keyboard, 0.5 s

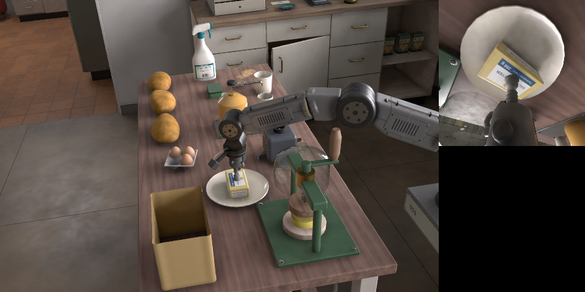R -10 862 1171, 0 100 0, -86 0 51, 0. Camera 908, -4 53 85, 100 8 0

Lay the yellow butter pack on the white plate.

> f6 z40
